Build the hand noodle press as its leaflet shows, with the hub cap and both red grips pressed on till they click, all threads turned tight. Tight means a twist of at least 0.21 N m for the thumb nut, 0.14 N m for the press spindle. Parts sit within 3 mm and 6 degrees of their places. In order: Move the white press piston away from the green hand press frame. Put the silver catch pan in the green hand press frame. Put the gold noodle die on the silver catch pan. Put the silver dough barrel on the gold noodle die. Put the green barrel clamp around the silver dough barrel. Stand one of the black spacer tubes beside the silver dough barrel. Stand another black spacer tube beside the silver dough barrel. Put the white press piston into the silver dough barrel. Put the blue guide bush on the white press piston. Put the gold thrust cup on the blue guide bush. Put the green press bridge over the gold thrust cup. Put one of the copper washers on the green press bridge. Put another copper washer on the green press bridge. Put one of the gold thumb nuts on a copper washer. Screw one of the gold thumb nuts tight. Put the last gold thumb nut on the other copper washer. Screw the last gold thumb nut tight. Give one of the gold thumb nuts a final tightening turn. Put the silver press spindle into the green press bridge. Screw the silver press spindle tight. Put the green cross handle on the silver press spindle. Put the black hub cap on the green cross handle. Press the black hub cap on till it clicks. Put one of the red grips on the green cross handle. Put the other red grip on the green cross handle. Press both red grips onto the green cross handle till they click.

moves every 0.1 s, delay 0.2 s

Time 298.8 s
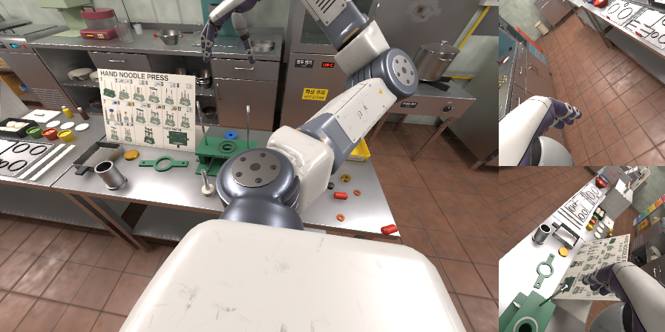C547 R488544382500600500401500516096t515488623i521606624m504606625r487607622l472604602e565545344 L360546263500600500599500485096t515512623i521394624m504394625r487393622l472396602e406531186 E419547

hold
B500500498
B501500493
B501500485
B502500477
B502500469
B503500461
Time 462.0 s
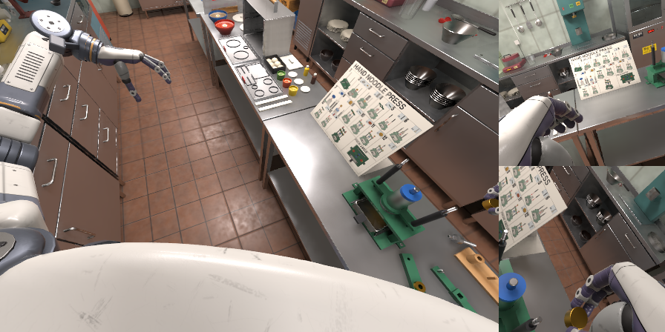C558 R638604289500600500553500585018t515529624i524562625m506561625r490542556l478542551e630530191 L428593374539590479415526454090t515506624i520401625m504401625r488401621l472401605e382576298 E509558

R477519536500479500500
R478529534501480501500
R481539530501483501500
R486539520500488500500
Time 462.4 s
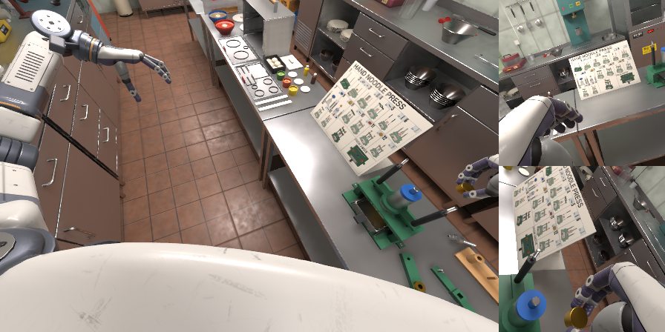C558 R630609302500600499530501595018t515529624i524562625m506561625r490542556l478542551e636538202 L428593374539590479415526454090t515506624i520401625m504401625r488401621l472401605e382576298 E509558

R492531510
R497518503
R499508500501500500500
hold
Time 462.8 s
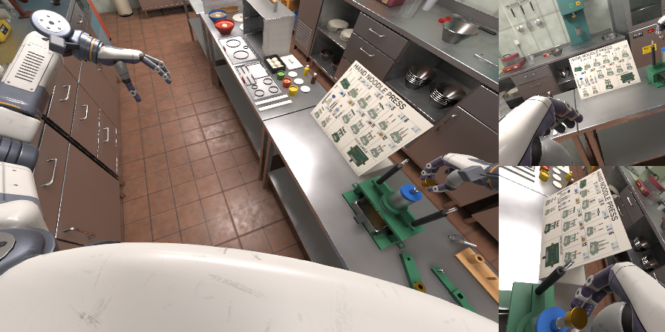C558 R625622309500600499516501599018t515529624i524562625m506561625r490542556l478542551e639545209 L428593374539590479415526454090t515506624i520401625m504401625r488401621l472401605e382576297 E509558

hold
hold
R500501500499500500500
R500503500498500500500
R500505500497500500500
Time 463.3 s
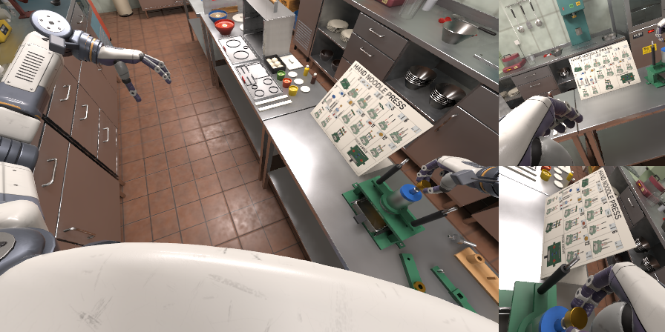C558 R625623309500600500516500599018t515529624i524562625m506561625r490542556l478542551e639545210 L428593374539590479415526454090t515506624i520401625m504401625r488401621l472401605e382576298 E509558

R500506500497500499500
R500506500
R500506500
R500506500499500500500
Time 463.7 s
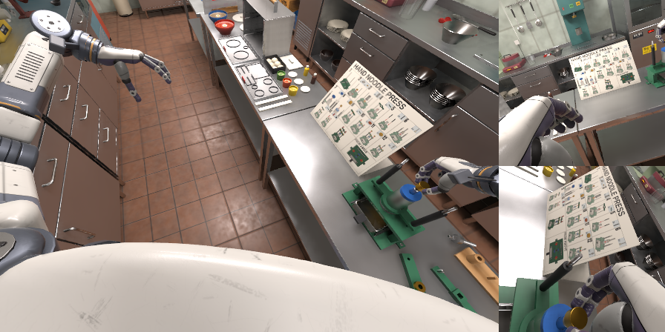C558 R625625309500600496516504599018t515529624i524562625m506561625r490542556l478542551e640547211 L428593374539590479415526454090t515506624i520401625m504401625r488401621l472401605e382576298 E509558

R500506500
R500506500
R500506500t500514496m501495499r500501500
R500506500
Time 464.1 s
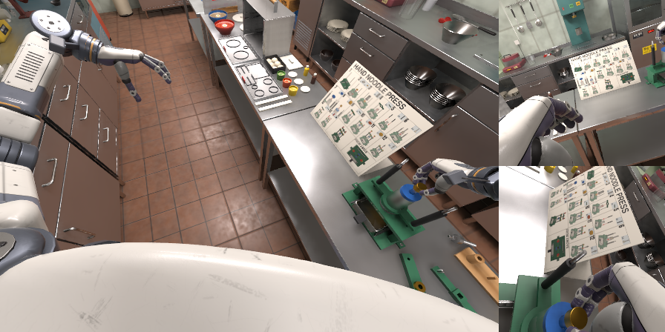C558 R625627309500600495516504599018t515529624i524562625m506561625r490542556l478542551e640547212 L428593374539590479415526454090t515506624i520401625m504401625r488401621l472401605e382576298 E509558

R500505500
R500504500
hold
hold
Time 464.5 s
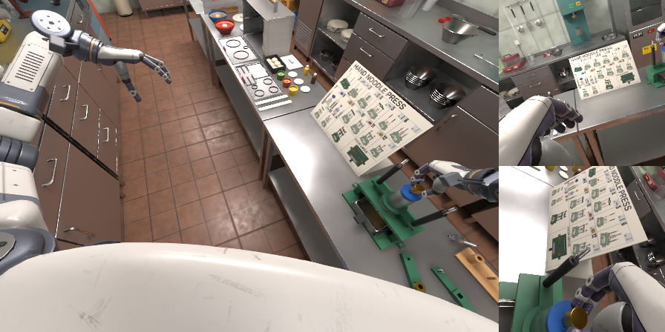C558 R625630309500600495516505599018t515529624i524562625m507562626r490543556l478542551e640548213 L428593374539590479415526454090t515506624i520401625m504401625r488401621l472401605e382576298 E509558

hold
Rt501507498i499496499m500497499
Rt501500500i500499500m500499500
Rt500498500i500502500m500502500
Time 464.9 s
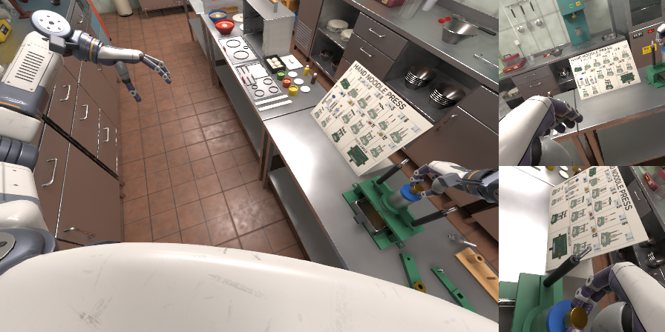C558 R625630309500600495516505599019t514529624i524562625m507562626r490543556l478542551e640548213 L428593374539590479415526454090t515506624i520401625m504401625r488401621l472401605e382576298 E509558

Rt500496500i500504500m500505500
Rt500492500i500510500m500512500r500499502l500499501
Rt500493500m500510499r500499504l501497503
Rt500497500i500505500m500505499r500499503l501498505
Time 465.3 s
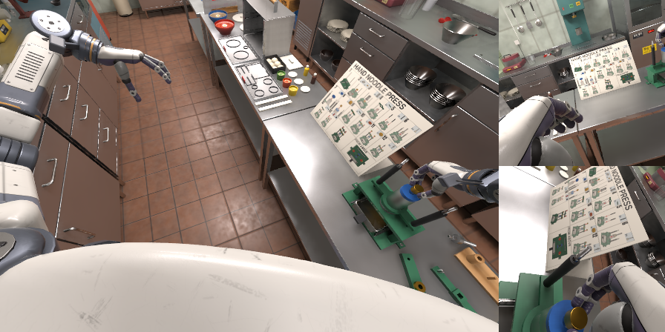C558 R625630309500600495516505599029t515524624i524567625m507568626r490542557l478541551e640548213 L428593374539590479415526454090t515506624i520401625m504401625r488401621l472401605e382576298 E509558

Rr500499506l501499503
R500497500t500501500l500500502
R500492500r500499505l500501503
R500480500r500500502
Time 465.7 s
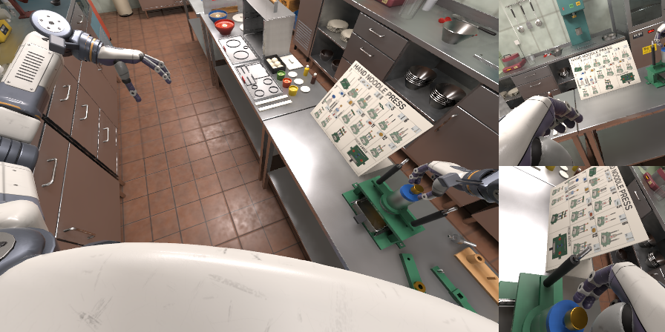C558 R625630309500600495516505599037t515521624i524572626m507573625r490541563l479539555e640548213 L428593374539590479415526454090t515506624i520401625m504401625r488401621l472401605e382576298 E509558

R500467499r500500502l500500503
R496461499500505500500t500499500i500502500m499501500
R490464498501512500500
R485473497501517500500t500497500i500503500m500503500l501500501
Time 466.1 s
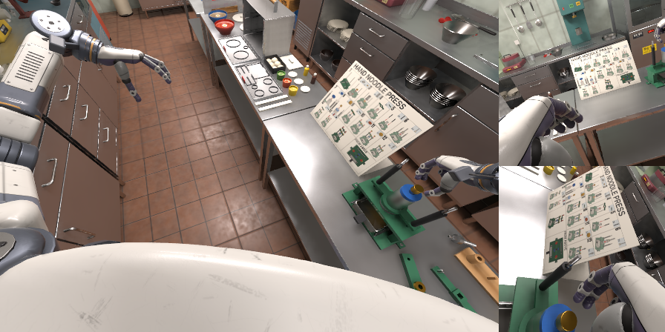C558 R625619309500600496518504598037t515521624i524573626m507573625r490540566l478539559e639545210 L428593374539590479415526454090t515506624i520401625m504401625r488401621l472401605e382576298 E509558

R484481497502520500500
R484487497501520500500t500496500i500503500m500504500
R484490498501521499500
R485490498501520499500t500496500i500503500m500503500
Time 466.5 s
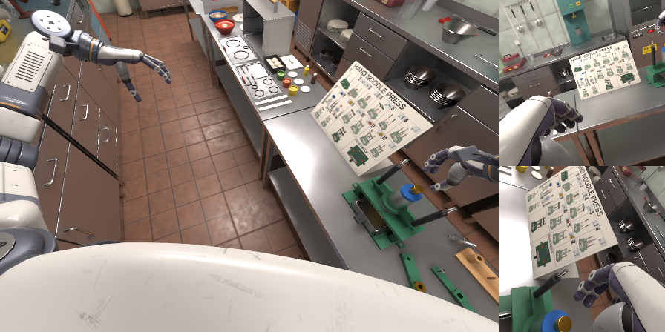C558 R619611307499600498541502591043t515518624i524576626m506576625r490541566l479539560e639545210 L428593374539590479415526454090t515506624i520401625m504401625r488401621l472401605e382576298 E509558

R485490498502519499500
R488492497502515500500i500502500m500502500
R491495498501510500500m500501500
R495497499500506500500
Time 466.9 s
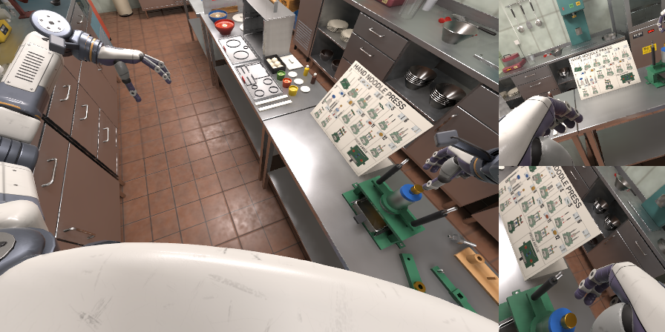C558 R614607307500600500561500579050t514514624i524579626m506579625r490541566l479539560e640549215 L428593374539590479415526454090t515506624i520401625m504401625r488401621l472401605e382576298 E509558

hold
R500500500
hold
hold
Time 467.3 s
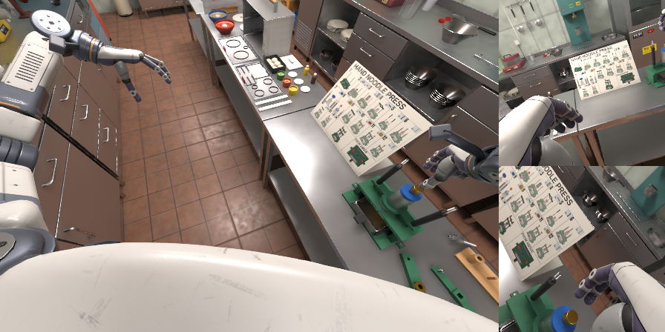C558 R612607306500600500566500575051t514514624i524579626m506580625r490541566l479539560e641551217 L428593374539590479415526454090t515506624i520401625m504401625r488401621l472401605e382576298 E509558

B500500498
B500500490
B500500479
B500500467
B500500456
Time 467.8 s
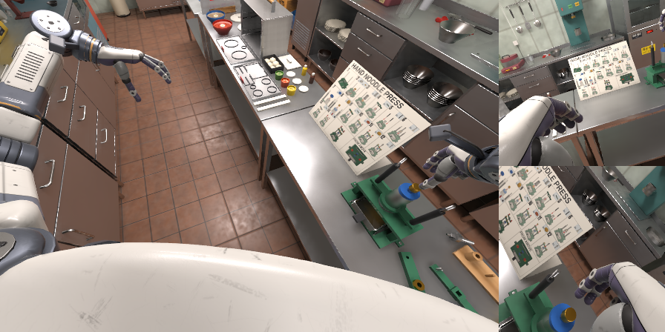C558 R612607306500600500566500576051t514514624i524579626m506580625r490541566l479539560e641551217 L428593374539589479415526454090t515506624i520401625m504401625r488401621l472401605e383576298 E509558

B500500446
B500500436
B500500429
B500500424
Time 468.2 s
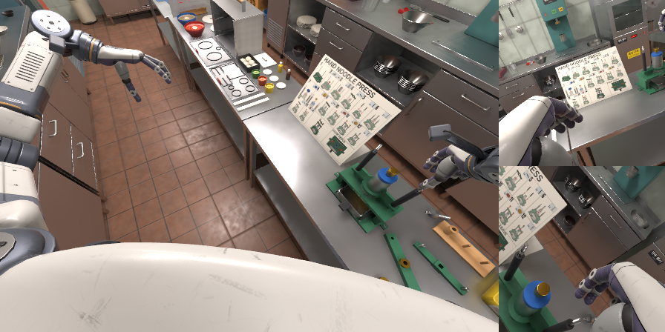C558 R612607306500600500566500576051t514514624i524579626m506580625r490541566l479539560e641551217 L428593374539589479415526454090t515506624i520401625m504401625r488401621l472401605e383576298 E509558

B500500420
B500500417
B500500415
B500500417
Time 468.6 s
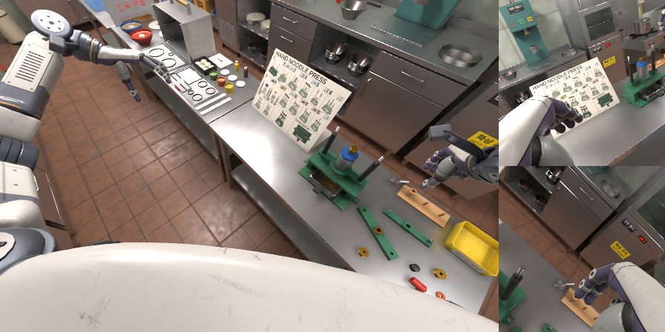C558 R612607306500600500566500576051t514514624i524579626m506580625r490541566l479539560e641551217 L428593374539589479415526454090t515506624i520401625m504401625r488401621l472401605e383576298 E509558

B500500419
B500500423
B500500428
B500500436
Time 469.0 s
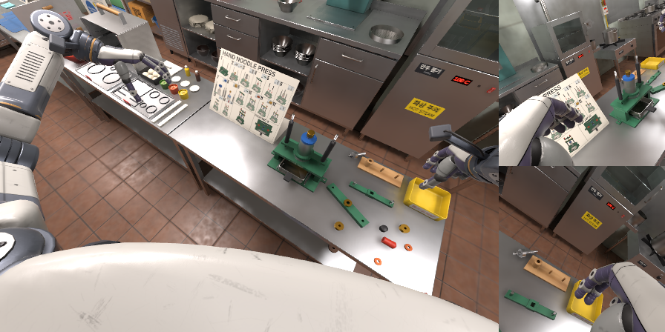C558 R612607306500600500566500576051t514514624i524579626m506580625r490541566l479539560e641551217 L428593374539590479415526454090t515506624i520401625m504401625r488401621l472401605e382576298 E509558

B500500444
B500500454
B500500464
B500500476
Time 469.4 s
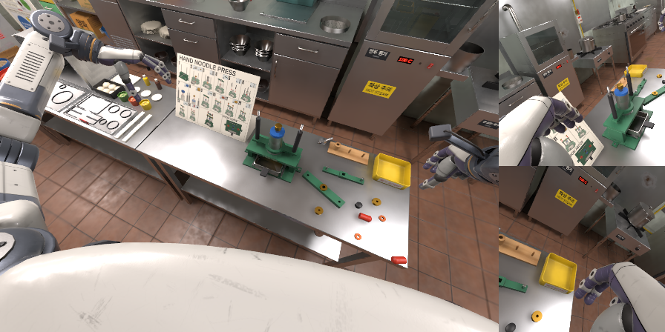C558 R612607306500600500566500576051t514514624i524579626m506580625r490541566l479539560e640551217 L428593374539590479415526454090t515506624i520401625m504401625r488401621l472401605e382576298 E509558

B500500487
hold
hold
R499501501
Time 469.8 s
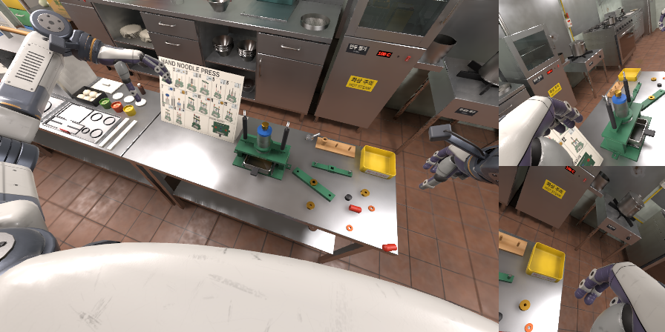C558 R612607306500600500566500576051t514514624i524579626m506580625r490541566l479539560e641551217 L428593374539590479415526454090t515506624i520401625m504401625r488401621l472401605e382576298 E509558

R497504503
R492510506
R484520511500501500500
R477529517
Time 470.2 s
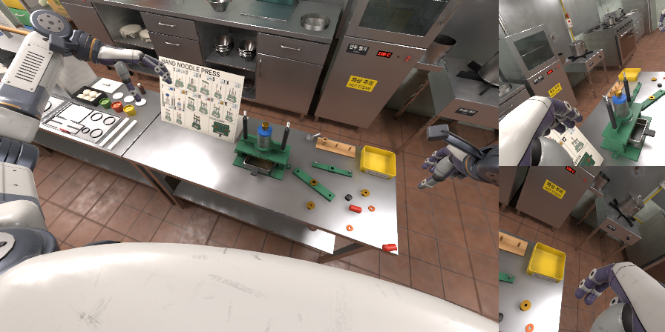C558 R612608307500600500565500576051t514514624i524579626m506580625r490541566l479539560e641552217 L428593374539590479415526454090t515506624i520401625m504401625r488401621l472401605e382576298 E509558

R470537522500501500500
R467541525500501500500
R465543526500502500500
R465543526
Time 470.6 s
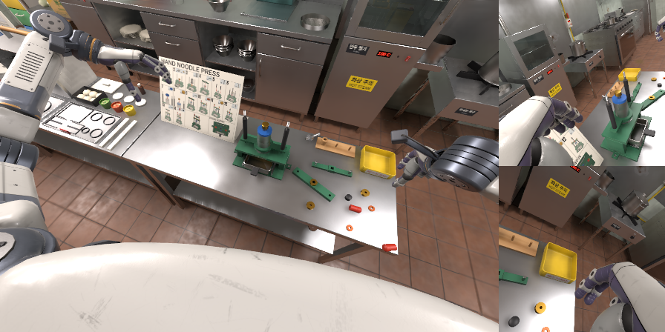C558 R603619314500600500566500575051t514514624i524579626m506580625r490541566l479539560e641562229 L428593374539590479415526454090t515506624i520401625m504401625r488401621l472401605e382576298 E509558

R465542525500502500500
R465542525e475539539
R465542525500502500500e472537537
R466542526e470534534
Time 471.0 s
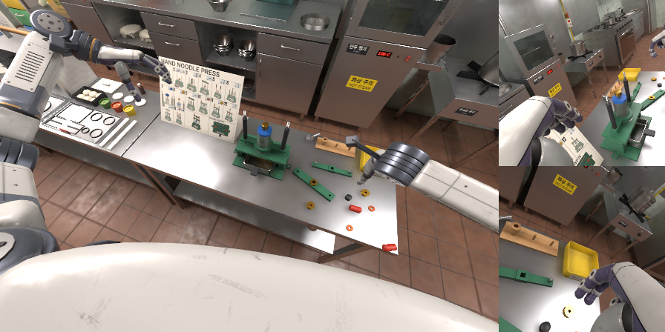C558 R588637325500600500568501573051t514514624i524579626m506580625r490541566l479539560e632584249 L428593374539590479415526454090t515506624i520401625m504401625r488401621l472401605e382576298 E509558

R465543525e467534531
R466542525501501500500e466531528
R468540522e467527524
R473537520501502500500e469523520
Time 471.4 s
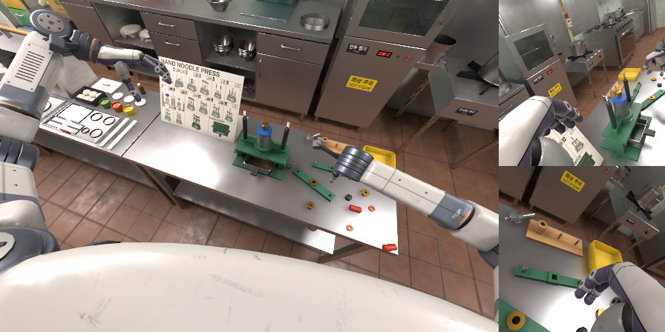C558 R575653334500600499569501572051t514514624i524579626m506580625r490541566l479539560e620597261 L428593374539590479415526454090t515506624i520401625m504401625r488401621l472401605e382576298 E509558

R483529513
R492521506
R499511501
hold
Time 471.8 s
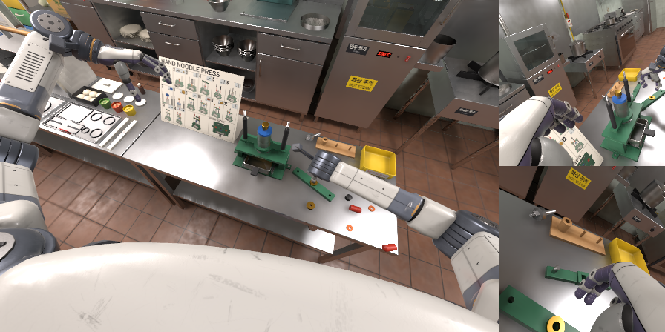C558 R568665340500600500571500571051t514514624i524579626m506580625r490541566l479539560e611604267 L428593374539590479415526454090t515506624i520401625m504401625r488401621l472401605e383576297 E509558

R500500500
hold
hold
R500505500
R501511500
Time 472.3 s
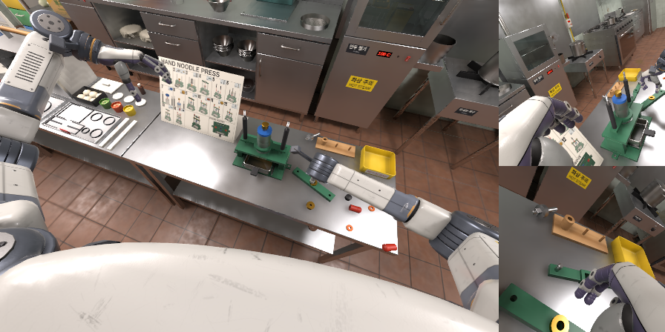C558 R567666340500600500571500571051t514514624i524579626m506580625r490541566l479539560e611604267 L428593374539590479415526454090t515506624i520401625m504401625r488401621l472401605e382576298 E509558

R501520500
R501526500
R500530499
R500528499e493507500
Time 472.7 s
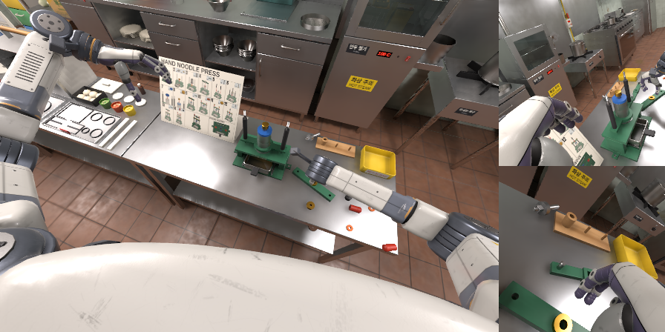C558 R568671340500600500571500571051t514514624i524579626m506580625r490541566l479539560e609607266 L428593374539590479415526454090t515506624i520401625m504401625r488401621l472401605e382576298 E509558

R500522500500500499500
R501516500
R500509500
hold
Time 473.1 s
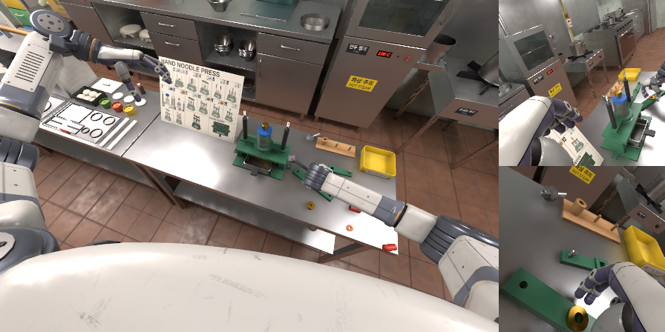C558 R568681340501600500571500571051t514514624i524579626m506580625r490541566l479539560e607609266 L428593374539590479415526454090t515506624i520401625m504401625r488401621l472401605e382576298 E509558

hold
hold
Rt500512500i500488500m500488500
hold
Rt500512500i500487500m500488500
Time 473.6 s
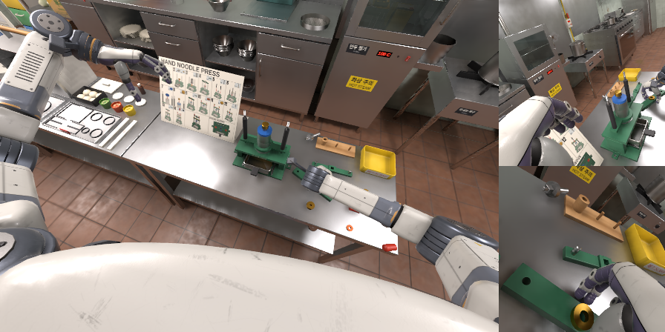C558 R568682340501600500571500571050t515514624i524579626m506579625r490541566l479539560e606609266 L428593374539590479415526454090t515506624i520401625m504401625r488401621l472401605e382576298 E509558

Rt501511500i500489500m500491500
Rt501505499i499496499m500497499l500500499
Rt502519494i498491496m499492496r500500497l500500498
Rt503531488i497485494m499487493l500500497
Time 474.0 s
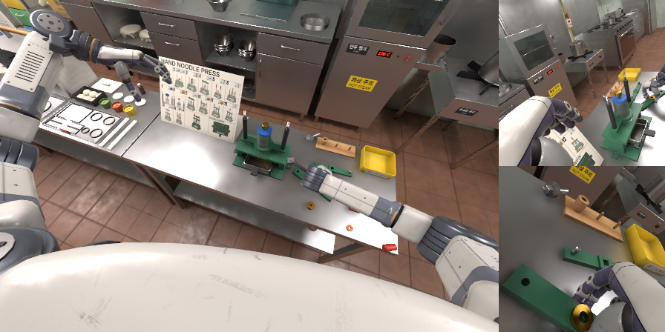C558 R568682340501600500571499571030t515523625i525568627m507568626r490541566l479539560e607609266 L428593374539590479415526454090t515506624i520401625m504401625r488401621l472401605e382576298 E509558

Rt504533487i498483494m499485493r500500497l501500497
Rt504534487i498482494m500484493r500500497
Rr500500497l501501498
R500497500m499484494r500500497l500500498
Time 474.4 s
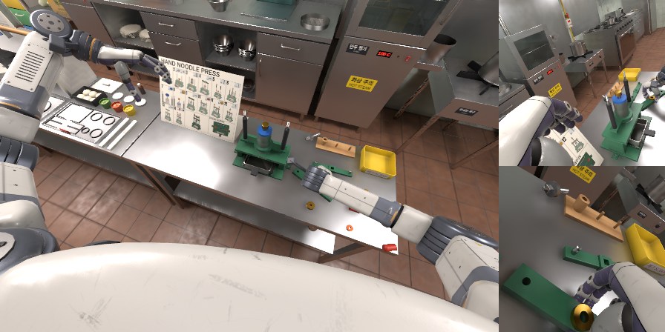C558 R568682340501600500571500571028t515525624i524568625m506568625r490540563l479539556e606609266 L428593374539590479415526454090t515506624i520401625m504401625r488401621l472401605e382576298 E509558

R500491500r500500497l500500498
R499479502500499500500l500500498
R497465503r500501497l500501498
R494452505500498500500
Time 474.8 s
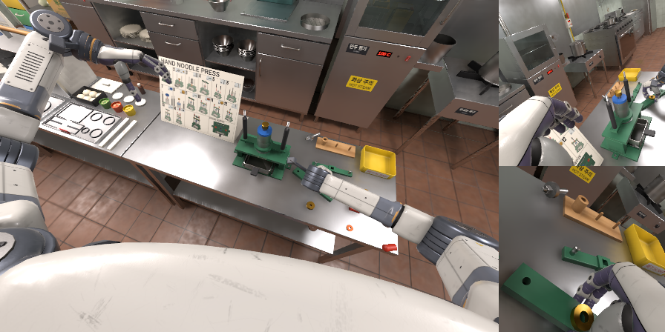C558 R568679340501600500571500571028t515525624i524568625m506568625r490540559l479540554e607608265 L428593374539590479415526454090t515506624i520401625m504401625r488401621l472401605e382576297 E509558

R492445506500498500500e509483511
R490441507r500501499l500501499e507481515
R490440507500498500500e505481516
R490441507499498500500e503482516
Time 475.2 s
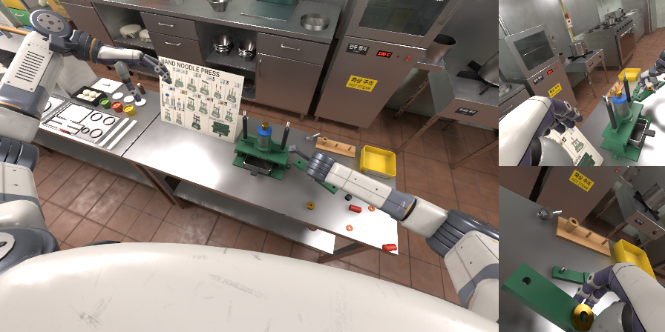C558 R566663342501600500569500572028t515525624i524568625m506568625r490541557l478541552e610605268 L428593374539590479415526454090t515506624i520401625m504401625r488401621l472401605e382576298 E509558

R490441506499497500500t503533487r499501499e501482517
R490440507e500481519
R490441506500497500500e498481519
R490441507e496480521
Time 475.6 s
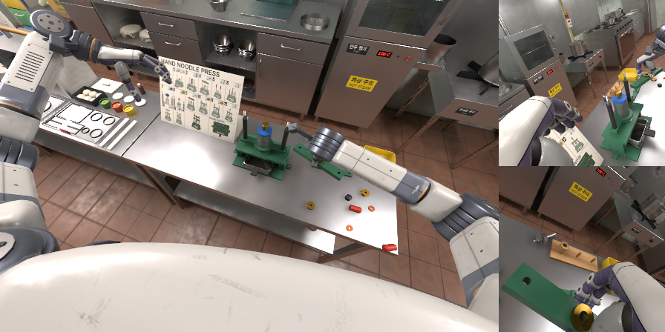C558 R561638344500600500567500575028t514525624i524568625m506568625r490542556l478542551e611596275 L428593374539590479415526454090t515506624i520401625m504401625r488401621l472401605e382576298 E509558

R489442507500497500500e494479522
R486443510500497500500e490478525
R481445512500496500500e488471528
R474451516500494500500e487459532
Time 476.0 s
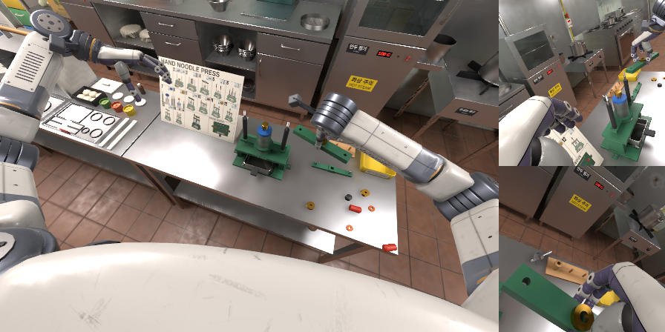C558 R558619347500600500564500577028t514525624i524568625m506568625r489542556l478542551e610590281 L428593374539590479415526454090t515506624i520401625m504401625r488401621l472401605e382576298 E509558

R467460521500492500500e485451533
R465473523500492500500e482458529
R467486521500493501500e479475522
R467495520500493501500e476489518
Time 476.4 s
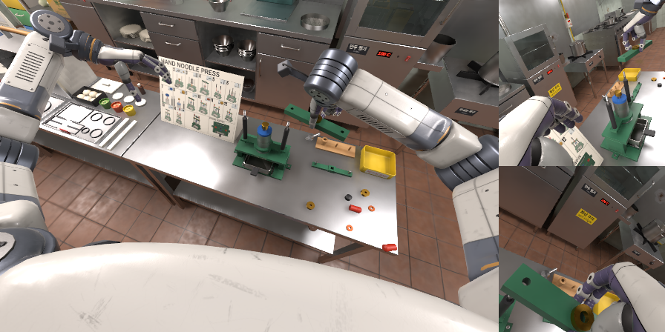C558 R546601354501600500557500582028t514525624i524568625m506568625r489542556l478542551e603573295 L428593374539590479415526454090t515506624i520401625m504401625r488401621l472401605e382576298 E509558

R463500522500491501500e471496517
R458504526500490500500e466498518
R454509529500489500500e462501517
R455515528500490500500e462502515
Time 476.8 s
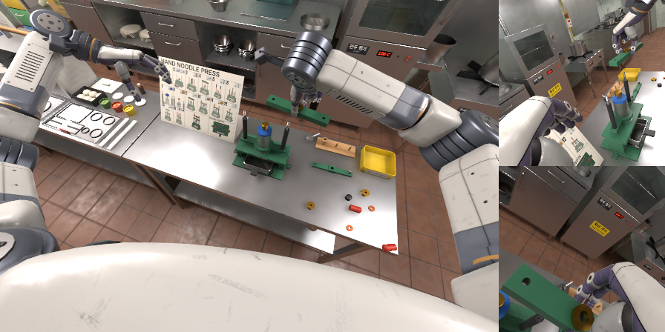C558 R534601362500600499549501587028t514525624i524568625m506568625r489542556l478542551e596570301 L428593374539590479415526454090t515506624i520401625m504401625r488401621l472401605e382576298 E509558

R459519525501491501500e466504511
R470521518501493501500
R484519510
R495514503501498500500
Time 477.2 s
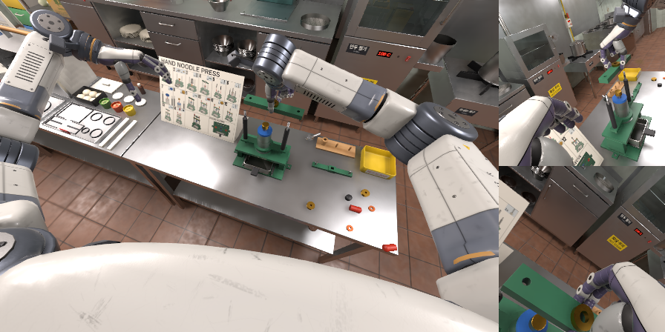C558 R517608372500600499537501593028t514525624i524568625m506568625r489542556l478542551e580571307 L428593374539590479415526454090t515506624i520401625m504401625r488401621l472401605e383576297 E509558

hold
hold
hold
R499499500
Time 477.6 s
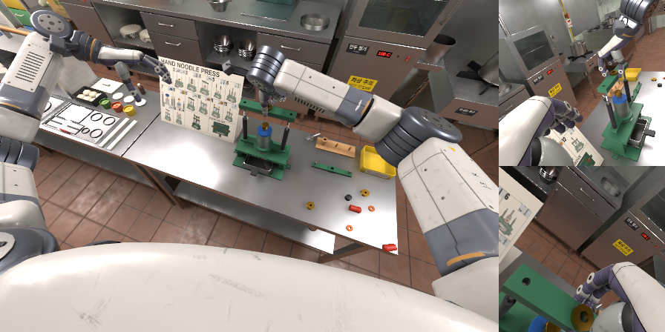C558 R516611374500600500535500594028t514525624i524568625m506568625r489542556l478542551e578573307 L428593374539590479415526454090t515506624i520401625m504401625r488401621l472401605e382576297 E509558

hold
R499501500
R499503500500501499500
R499505499
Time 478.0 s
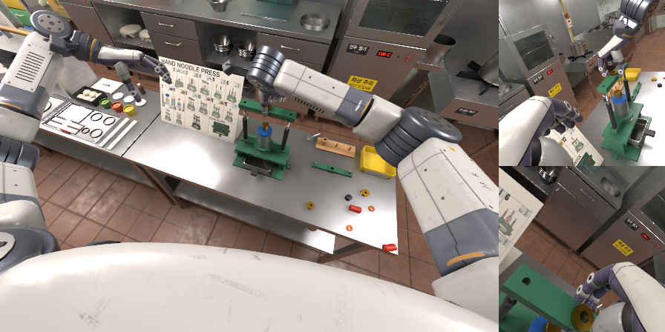C558 R516612374500600500535500594028t514525624i524568625m506568625r489542556l478542551e578573307 L428593374539590479415526454090t515506624i520401625m504401625r488401621l472401605e382576297 E509558

R499506499
R499506499501500499500
R499506500
R499505500
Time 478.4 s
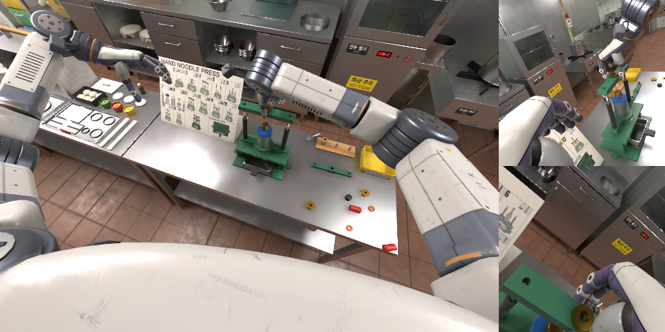C558 R515614373501600500536500593028t514525624i524568625m506568625r489542556l478542551e577574307 L428593374539590479415526454090t515506624i520401625m504401625r488401621l472401605e382576297 E509558

R500505500
R500505500
R500505500
R500505500
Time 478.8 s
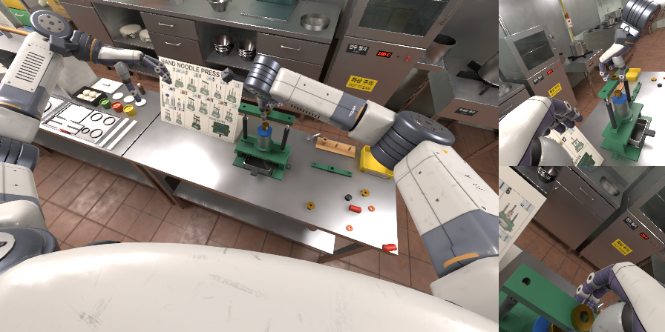C558 R515616374501600500536499593028t514525624i524568625m506568625r489542556l478542551e577576307 L428593374539590479415526454090t515506624i520401625m504401625r488401621l472401605e382576297 E509558

R500505500
R500505499
R500505499
R500505499
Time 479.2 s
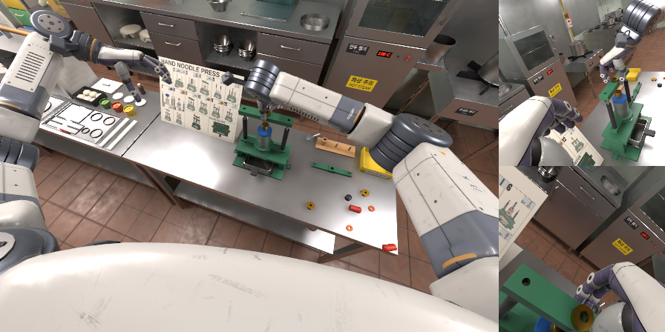C558 R515619374501600501536499593028t514525624i524568625m506568625r489542556l478542551e577577306 L428593374539590479415526454090t515506624i520401625m504401625r488401621l472401605e382576297 E509558

R500505500
R500505500
R500505500
R500505500
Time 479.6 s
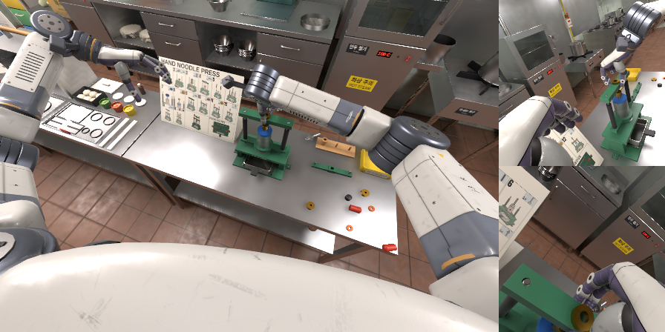C558 R515621374501600500536499593028t514525624i524568625m506568625r489542556l478542551e577578306 L428593374539590479415526454090t515506624i520401625m504401625r488401621l472401605e382576297 E509558

R500499500
hold
R500499500
hold
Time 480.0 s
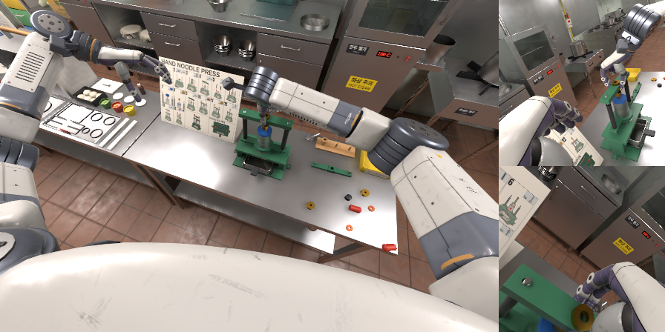C558 R515622374501600500536499593028t514525624i524568625m506568625r489542556l478542551e577578306 L428593374539590479415526454090t515506624i520401625m504401625r488401621l472401605e382576298 E509558

hold
Rt503533488m500483493
hold
hold
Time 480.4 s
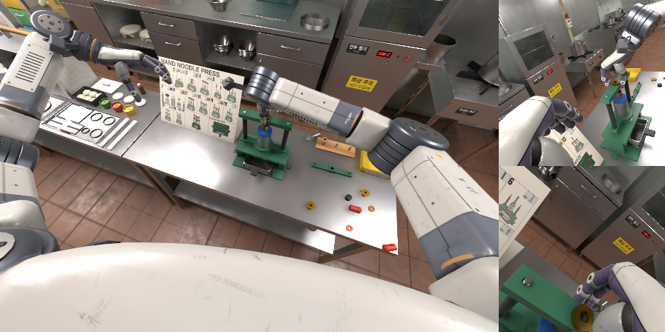C558 R515622374501600500536499593028t514525624i524568625m506568625r489542556l478542551e577578306 L428593374539590479415526454090t515506624i520401625m504401625r488401621l472401605e382576297 E509558

R500500500
R500500499
R500501499
R501501499
R501501499
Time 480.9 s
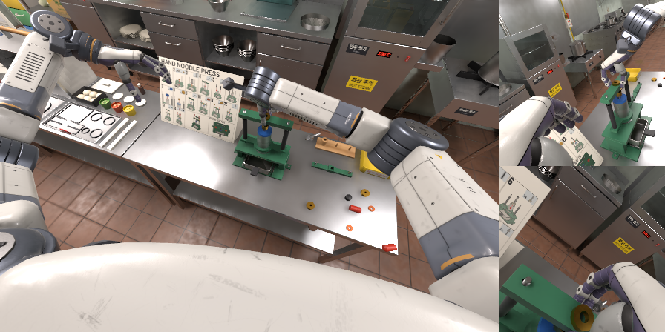C558 R515622373501600501536499593028t514525624i524568625m507568625r489542556l478542551e577579306 L428593374539590479415526454090t515506624i520401625m504401625r488401621l472401605e382576297 E509558

R501501500
hold
R500501501
hold
